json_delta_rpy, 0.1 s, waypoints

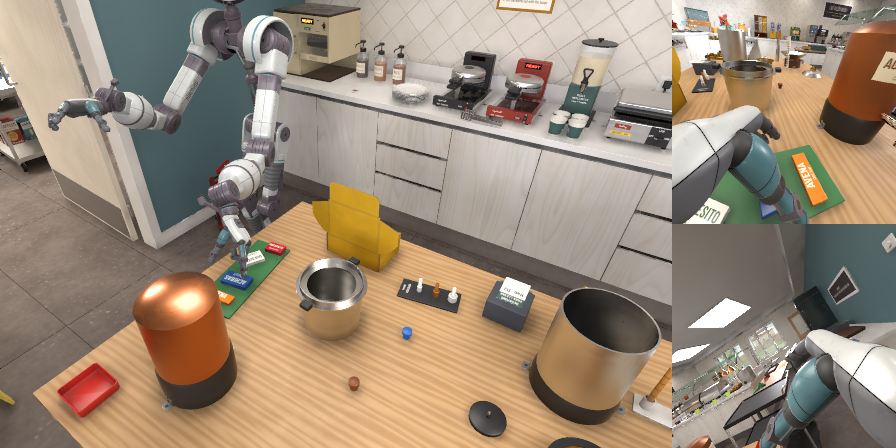R 867 148 478, 41 87 -27, 88 -31 34, 119, tips 21 -14 152, 30 130 154, 6 130 155. L 786 700 96, 58 7 -81, 14 -99 1, 85, tips 21 14 152, 22 -129 153, 8 -55 93. Base. Camera 1383 1617 1000, -64 -50 -58, -61 79 0

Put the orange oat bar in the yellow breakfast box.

{"right": {"position": {"x": -0.7, "y": 0.3, "z": -0.1}, "rotation": {"roll": 0.0, "pitch": 0.0, "yaw": 0.1}, "thumb": {"thumb_x": -0.1, "thumb_y": 0.1, "thumb_z": 0.0}, "index": {"index_x": 0.1, "index_y": -0.1, "index_z": 0.0}, "middle": {"middle_x": -0.1, "middle_y": -0.1, "middle_z": 0.0}}, "left": {"position": {"x": 34.7, "y": 6.7, "z": -32.1}, "rotation": {"roll": 0.5, "pitch": 3.4, "yaw": 3.0}, "thumb": {"thumb_x": -0.1, "thumb_y": -0.3, "thumb_z": 0.1}, "middle": {"middle_x": 0.0, "middle_y": 0.0, "middle_z": -0.1}}, "base": {"forward": 0.2, "left": -0.2, "turn_left": 0.0}}
